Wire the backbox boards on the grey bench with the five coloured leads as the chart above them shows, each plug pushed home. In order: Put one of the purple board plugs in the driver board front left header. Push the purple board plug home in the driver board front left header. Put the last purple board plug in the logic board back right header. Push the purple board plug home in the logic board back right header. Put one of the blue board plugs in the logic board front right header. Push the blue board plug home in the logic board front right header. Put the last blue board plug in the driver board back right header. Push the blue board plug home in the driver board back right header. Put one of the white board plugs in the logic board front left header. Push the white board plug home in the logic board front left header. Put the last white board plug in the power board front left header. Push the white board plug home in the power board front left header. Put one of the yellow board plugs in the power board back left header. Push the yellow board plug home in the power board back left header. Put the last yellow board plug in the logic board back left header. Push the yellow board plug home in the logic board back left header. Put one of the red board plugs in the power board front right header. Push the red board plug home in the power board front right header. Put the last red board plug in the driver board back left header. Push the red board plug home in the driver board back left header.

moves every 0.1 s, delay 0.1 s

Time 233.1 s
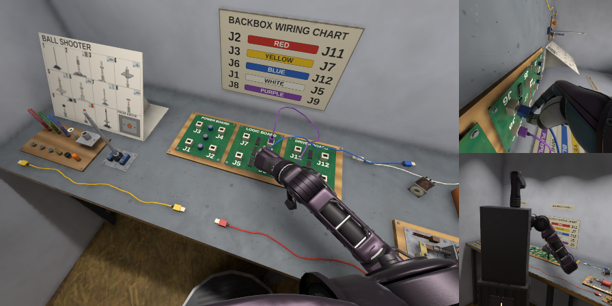C554 R524635347524559577406496533000t511531605i513549605m506536562r492534555l482533550e577615256

R504516499t502499500
R505515500
R505514500t501509497i502486496m500500499r500500499l500500499
R502507502t502517494i504478492m500500497r500500497l500500498
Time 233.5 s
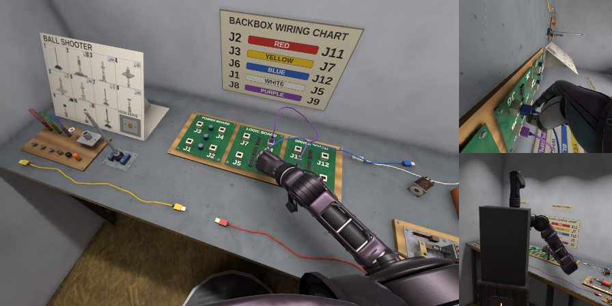C554 R525637347523558578406494532002t513531604i512554606m506537562r492534555l482533550e578615255

R498501502t502520491i505473489l501500498
R496499503m500500497l501501498
R495497504t503514493i505476489m500500497r500500498l501501498
R496497503t502513494i504480491r500500498l500500498
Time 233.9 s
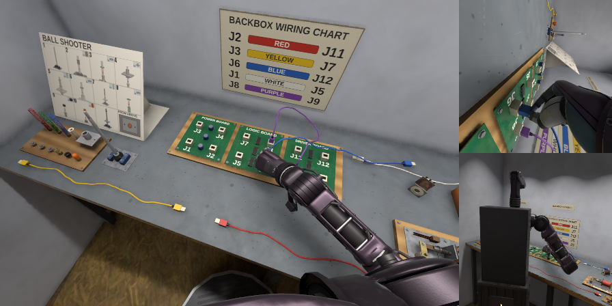C554 R524636347524559577406495533000t513536603i513550606m506537559r492534553l482533548e578615255

Rt501512495i503484493m500500497r500500498l500500498
Rt500510496i502488495r500500498l500500498
Rt500507498i501495499m500500497r500500498
Rt500505498i500497499m500501499r500501499l500501499
